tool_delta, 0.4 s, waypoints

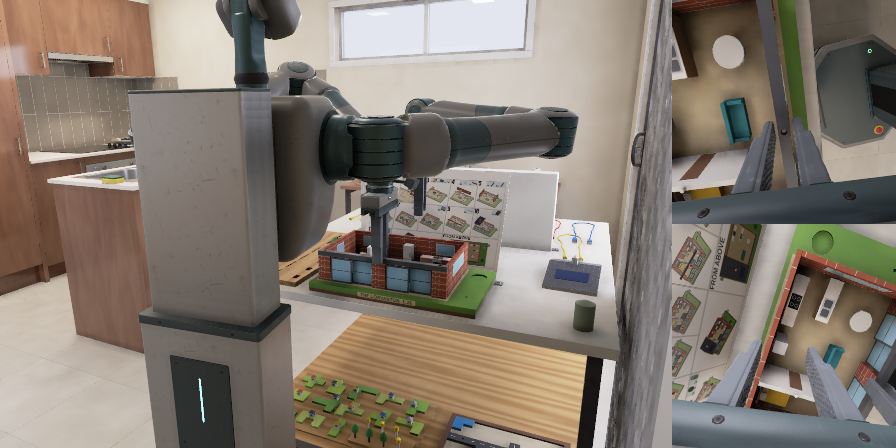R 224 302 1333, 0 100 0, -28 0 -96, 54. L 101 387 1177, 0 100 0, -44 0 -90, 22. Base. Camera 478, 0 25 97, 100 2 0

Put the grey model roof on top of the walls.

R513498502500500506487 L497499487500500500517 B500500500
